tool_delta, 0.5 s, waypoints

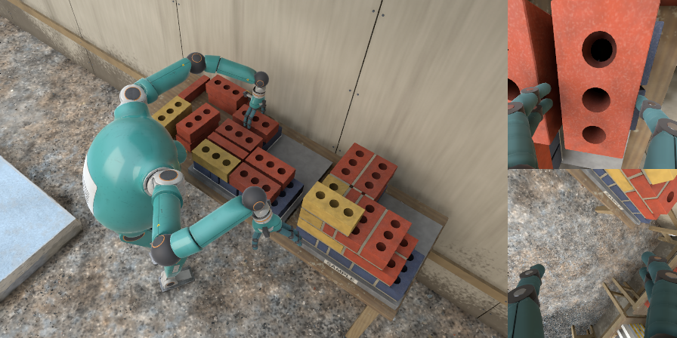R 118 1238 620, 34 93 -12, 94 -35 0, 126, tips 0 -75 146, 12 74 147, -12 74 147. L 60 1530 1440, -8 99 -11, 60 14 78, 111, tips 0 65 145, 12 -63 146, -12 -63 146. Base. Camera 1704, 3 80 59, 100 -4 0

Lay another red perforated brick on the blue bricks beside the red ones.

R500500499500500500500 L500484498506501500493t500498500i500500500m500500501 B500500500
